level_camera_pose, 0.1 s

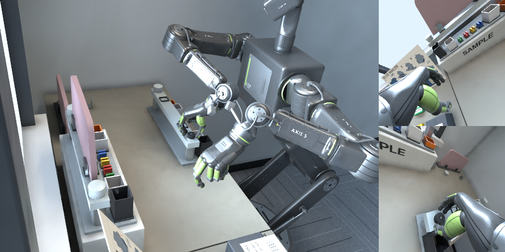R 84 751 1144, 0 100 1, -93 0 37, 35, tips 15 22 124, 24 73 125, 5 73 125, -10 42 59, -21 40 53. L 127 656 781, 0 100 -1, 89 0 45, 51, tips 15 -14 124, 24 -80 125, 6 -80 125, -10 -41 66, -21 -39 60. Base. Camera 879, 5 53 85, 99 -10 0
R521688536500600501407500537035t500500500i500500500m500500500r500500500l500500500 L532664445500600499589500545051t500500500i500500500m500500500r500500500l500500500 B500500500

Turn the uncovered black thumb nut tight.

R521688536500600501407500537036t500499500i500498500m501499500r500500504l501499505 Lt500501500
